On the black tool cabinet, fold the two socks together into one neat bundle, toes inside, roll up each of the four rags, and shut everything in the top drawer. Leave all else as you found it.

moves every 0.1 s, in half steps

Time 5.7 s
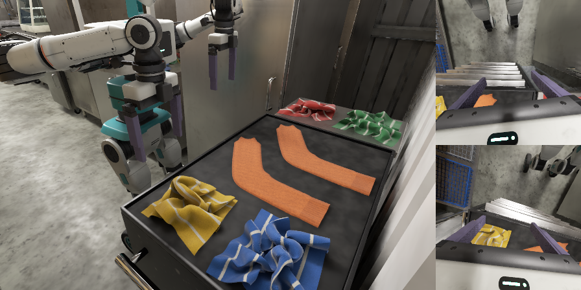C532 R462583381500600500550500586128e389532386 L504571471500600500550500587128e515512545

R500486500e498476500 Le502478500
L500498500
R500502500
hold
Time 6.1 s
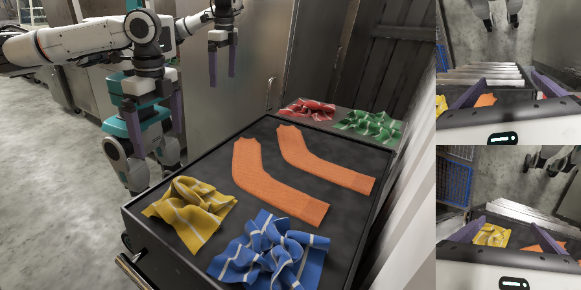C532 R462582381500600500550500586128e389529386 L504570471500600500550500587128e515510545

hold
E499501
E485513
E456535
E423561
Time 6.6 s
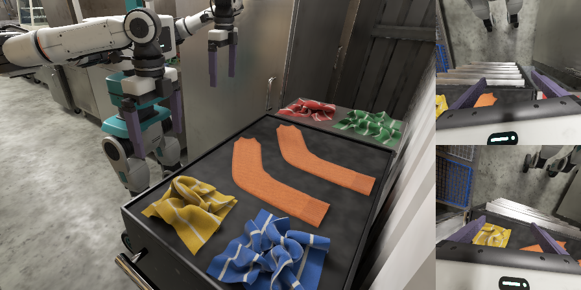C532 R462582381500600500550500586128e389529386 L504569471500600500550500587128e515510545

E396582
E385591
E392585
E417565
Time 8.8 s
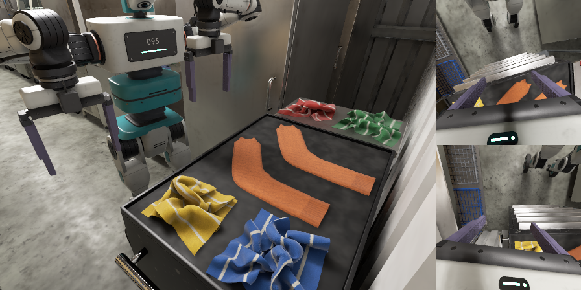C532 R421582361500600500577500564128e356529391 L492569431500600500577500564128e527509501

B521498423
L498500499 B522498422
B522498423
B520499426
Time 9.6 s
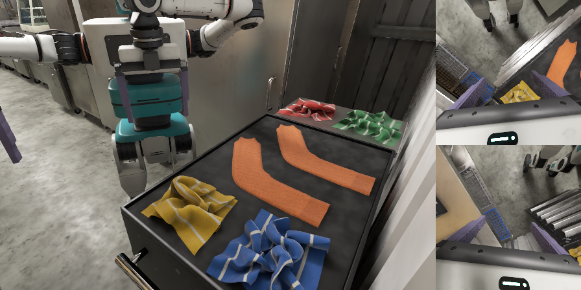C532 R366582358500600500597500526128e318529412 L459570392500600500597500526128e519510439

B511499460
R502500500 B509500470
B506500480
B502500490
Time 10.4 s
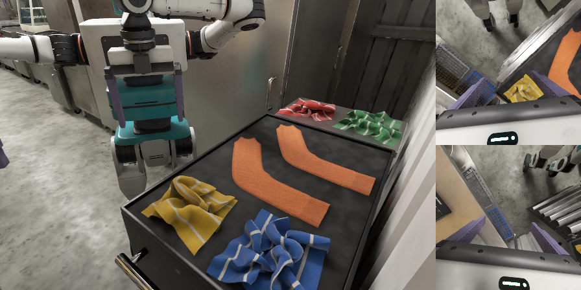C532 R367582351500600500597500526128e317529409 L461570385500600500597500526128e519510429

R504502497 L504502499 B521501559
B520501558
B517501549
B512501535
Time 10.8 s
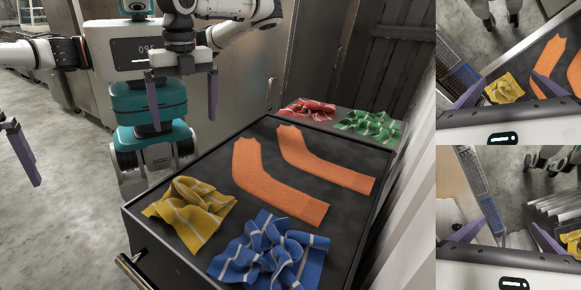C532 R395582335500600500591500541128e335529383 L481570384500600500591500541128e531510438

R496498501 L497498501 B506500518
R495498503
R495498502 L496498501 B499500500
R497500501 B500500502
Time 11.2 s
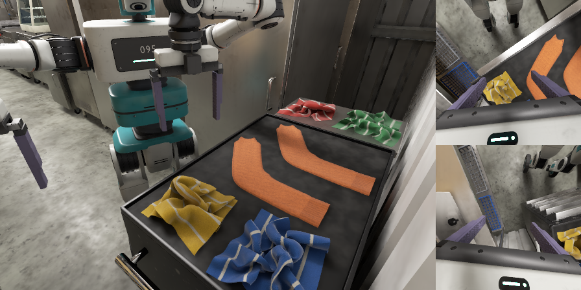C532 R397582334500600500590500543128e339529379 L482569384500600500590500543128e533510439

B502500505
B503500507
B503500508
B503500509
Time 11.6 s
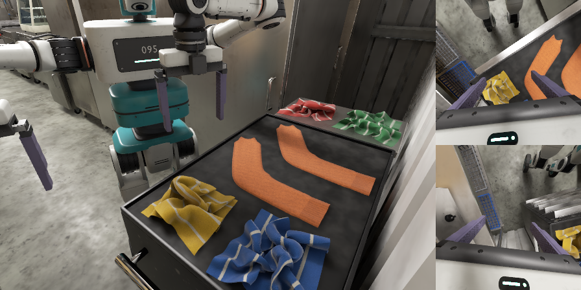C532 R401582332500600500589500545128e341529377 L485570384500600500589500545128e534510441

B503500510
L500500500 B504500511
B505500513
B505500514
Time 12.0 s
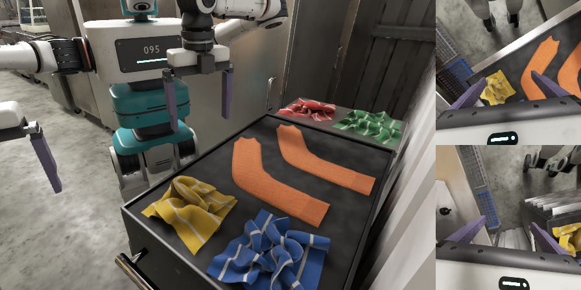C532 R407582329500600500588500548128e346529372 L489569385500600500588500548128e536510443

B505500514
B505500515
B505500516
B506500517
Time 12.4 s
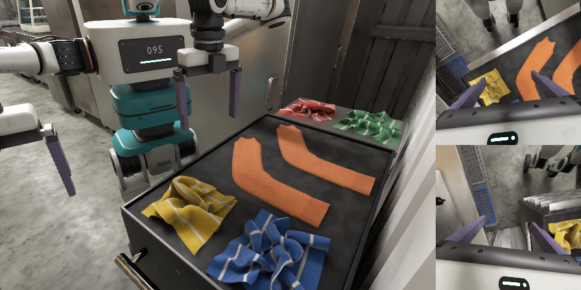C532 R415582326500600500585500552128e352529366 L495569386500600500585500552128e539510446

B506500517
B506500517
B506500517
B506500517
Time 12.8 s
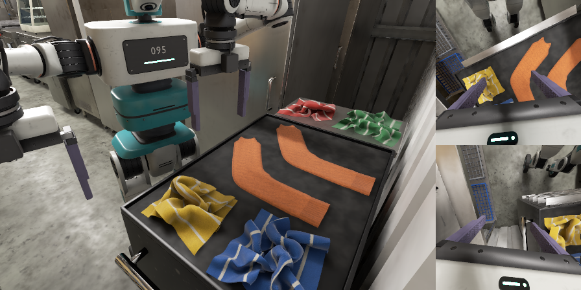C532 R425582323500600500582500557128e359529360 L501569387500600500582500557128e542510449

B506501517
B506501517
B505500517
B505500516
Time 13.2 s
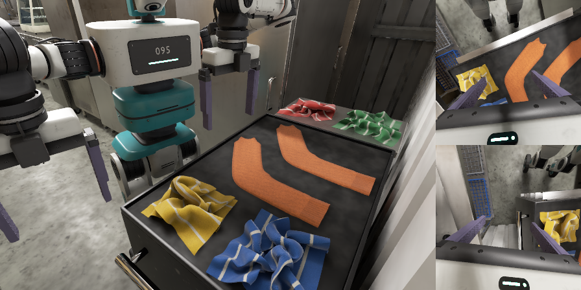C532 R433582322500600500580500560128e367529354 L507570389500600500579500561128e545510453

B505500515
B505500515
B505500514
B505500513
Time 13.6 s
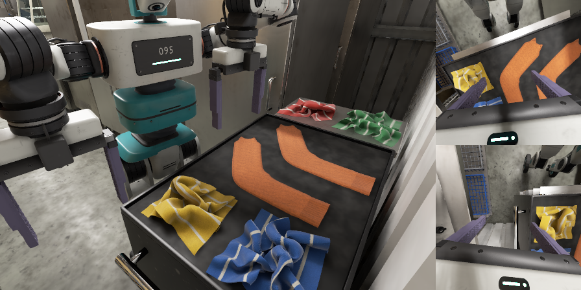C532 R442582320500600500576500564128e374529349 L512569390500600500576500565128e547510456

B504500512
B504500511
B503500509
B503500508
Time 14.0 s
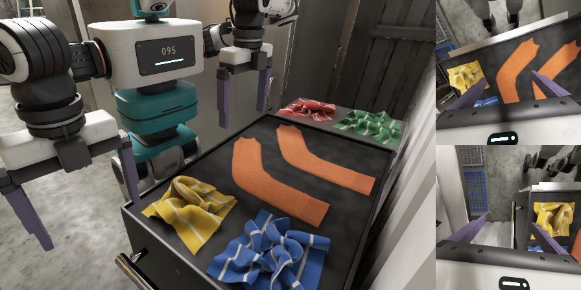C532 R448582319500600500574500567128e379529346 L516570392500600500574500567128e548510459

B502500507
B502500505
B501500503
B501500502
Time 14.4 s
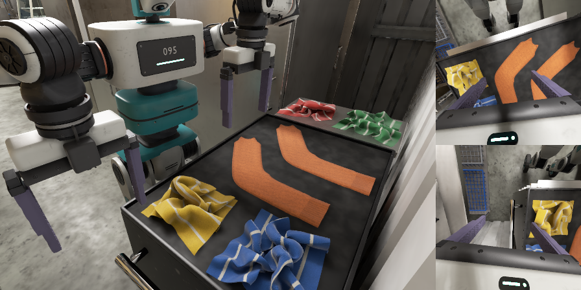C532 R451582318500600500574500568128e382529345 L517570392500600500573500568128e549510460

hold
hold
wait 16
E501497
E507481
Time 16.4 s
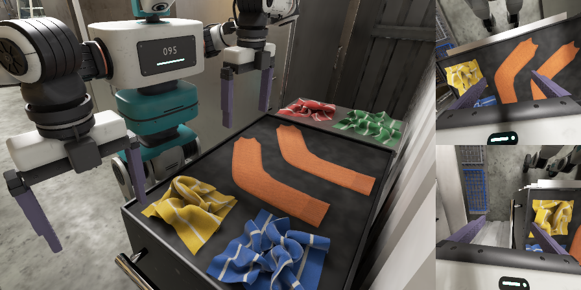C532 R451582318500600500573500568128e382529344 L517569392500600500573500568128e549510460

E516459
E523444
E521448
hold
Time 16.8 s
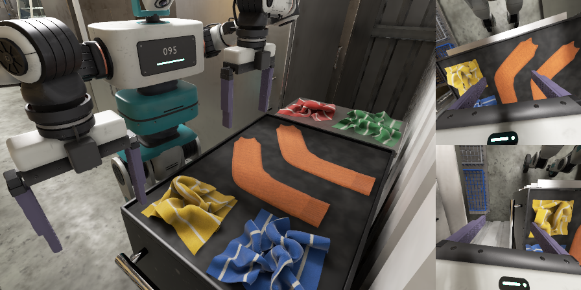C532 R451582318500600500573500568128e382529344 L517569392500600500573500568128e549510460

hold
hold
hold
hold
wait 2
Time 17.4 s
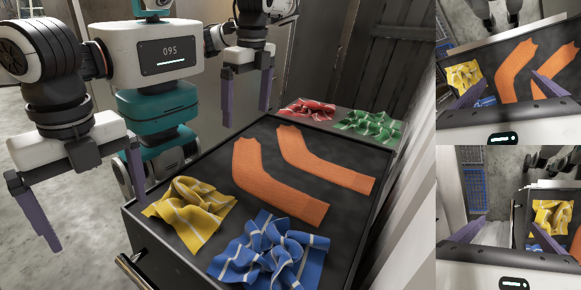C532 R451582318500600500573500568128e382529344 L517569392500600500573500568128e549510460

B500500504
B500500518
B500500535
R504500501 L503500503 B500500546
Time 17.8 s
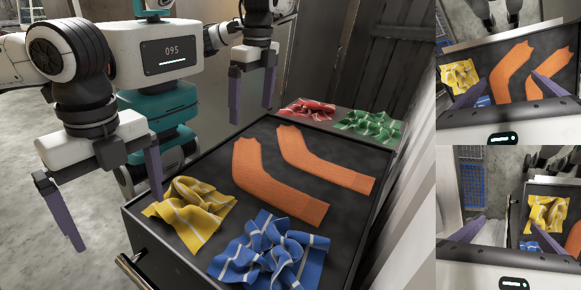C532 R462582320500600500568500573128e389529342 L523569398500600500568500573128e549510466

B500500545
B500500533
B500500515
R496500498 L497500497
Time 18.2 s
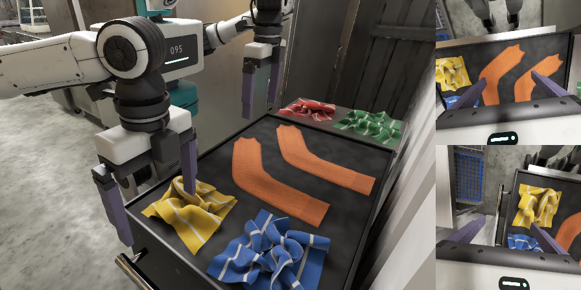C532 R474582322500600500562500578128e402529337 L528569406500600500562500579128e549510478

hold
hold
hold
R503498503499500498500 L507500505500492500500
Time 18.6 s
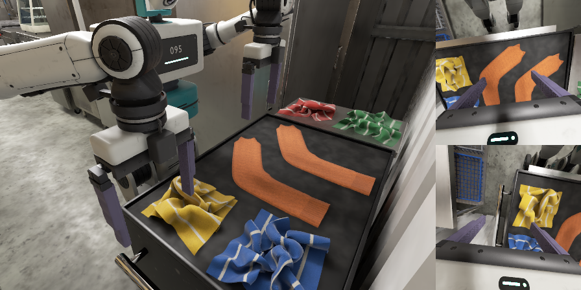C532 R474582322500600500562500578128e401529337 L528570405500600500561500579128e549510477

R506494508497498497494 L510500510500484500493
R512490511497496497500 L517500515500478500500
R517490515496496495491 L522500518500472500489
R521490516497498493500 L522502518500468503500
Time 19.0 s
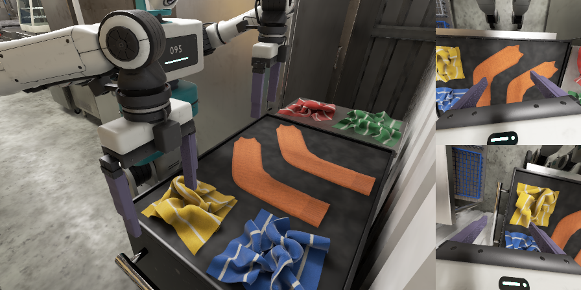C532 R477580325503600497560500580119e401528337 L532570409500600500545500589117e551509480

R524490517497498493496 L522502518500468503490
R527492517496496495500 L522502518500470500500
R529494517496496495496 L522504518500470500495
R531494519498496494500 L522504518500468500500
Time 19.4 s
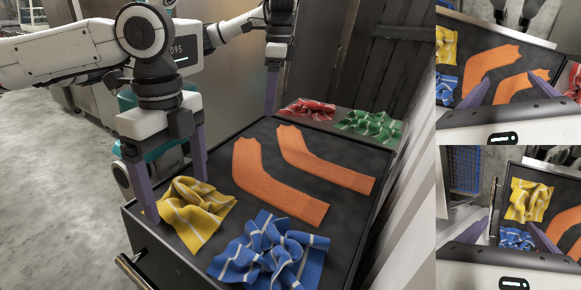C532 R483578329508600495558500581111e404527337 L537570413499600499523501597107e553510486

R533494519497496493497 L521504516501468502496
R535494518495496494500 L521504516501470502500
R536496520496496495496 L519506518500470500495e504494520
R540496521498496494500 L519506518500470500500
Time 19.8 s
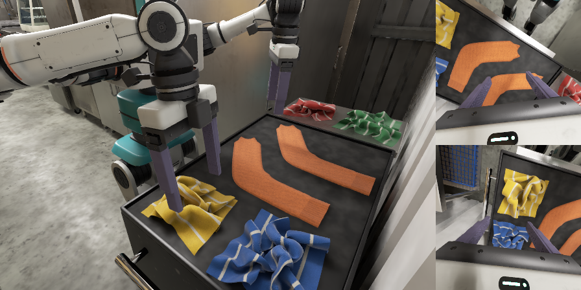C532 R491577333512599492556500583104e408526337 L542571416498600499499501600098e554509490

R540496521497498493496 L519506518500470500496
R543496522495498494500 L521506516500468500500
R546498522495496494496 L520506515500468500495
R546498522498496494500 L518508516498470501500
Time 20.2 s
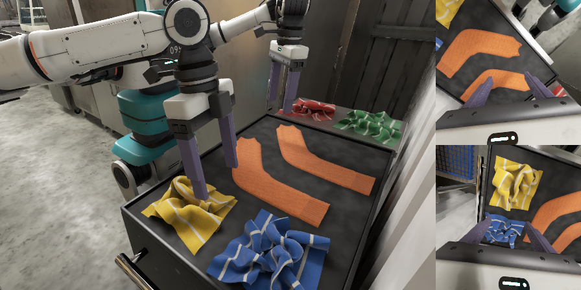C532 R500576338517598489554500584096e414525337 L546573420498600499475501597089e555509495

R547498524498496494497e532490505 L518508516498470501496
R550498524495496494500e533486506 L518508516501468502500
R552498523495496494496 L517508517501468502495
R552500523497496493500 L515508516500470500500
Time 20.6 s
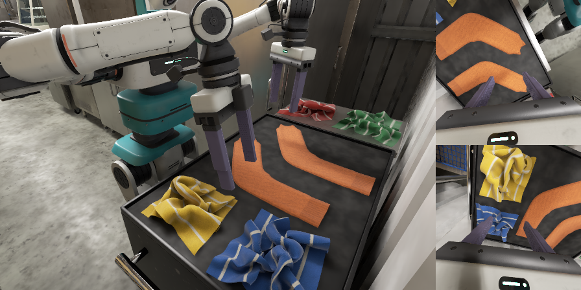C532 R511576343522597487551500586089e423523339 L550575424498600498452501588080e556510499

R553500524497496493496 L517508515500470500496
R553498524495498494500 L517508515500470500500
R554500526496498495497 L517510517500468500495e499496518
R555500527498496494500 L515510516501468502500
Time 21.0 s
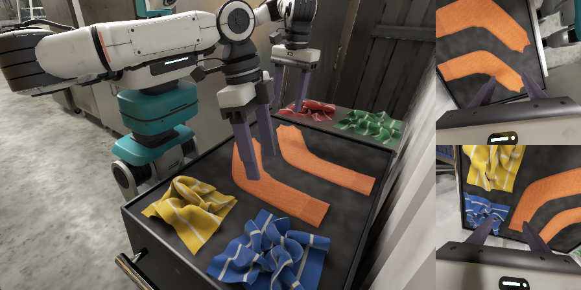C532 R523576349526595485549500587082e432523341 L553577427498600498432500574071e556510504

R550500524497496493500 L514508514500472503500
R531500513 L509506508500484500500
L503502503
L499498498500500500500
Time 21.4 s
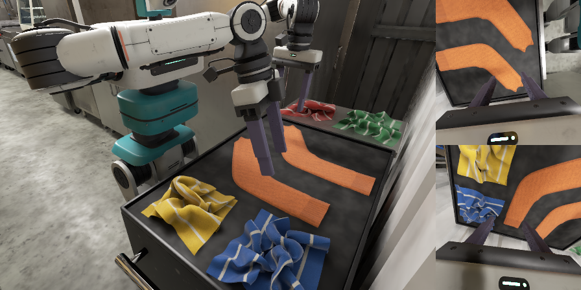C532 R529576352529594484548500588082e438523343 L555578429498600498425500566071e557511506

R499500498
R504500502499500498495 L501502502500498500496
R526500513497498497500 L506506508500488500500
R551502525497496493490 L511508514498478501493
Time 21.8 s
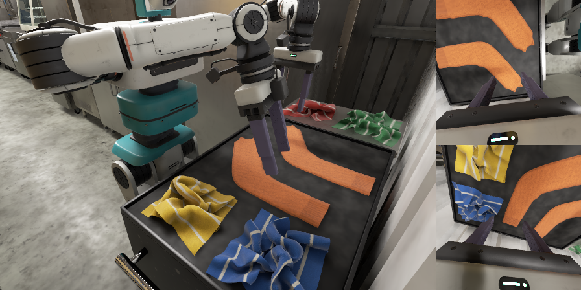C532 R531576353530594484548500588082e439523344 L555578429498600498423500563071e557511506

R570506533496494488500 L517510517498474501500
R581508537493494488484 L518514519498474501490
R588514539493494488500 L517516517500474500500
R595516542494494487495 L517516517500474500496
